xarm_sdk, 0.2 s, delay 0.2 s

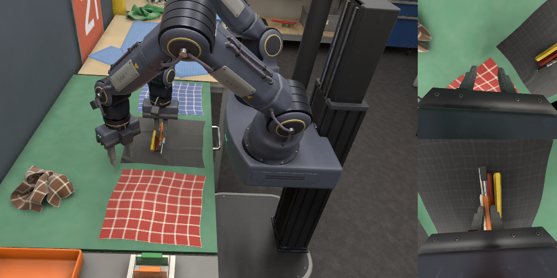R 388 -12 769, 0 0 -100, 100 0 0, 13. L 485 157 802, 0 0 -100, -71 -71 0, 43. Base. Camera 294 875 1443, -6 -79 -61, -100 2 7
right.set_servo_cartesian([388.4, -11.8, 769.3, 179.9, 0.3, 90.2])
right.set_gripper_position(100)
left.set_servo_cartesian([485.1, 157.5, 802.3, 179.8, -0.1, -45.0])
left.set_gripper_position(333)
base.move(0.0, 0.0, 0.0)

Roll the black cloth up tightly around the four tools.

right.set_servo_cartesian([389.1, -12.1, 768.7, 179.9, 0.4, 89.8])
right.set_gripper_position(216)
left.set_servo_cartesian([485.0, 157.6, 802.3, 179.9, -0.1, -45.0])
base.move(0.1, 0.2, 0.0)
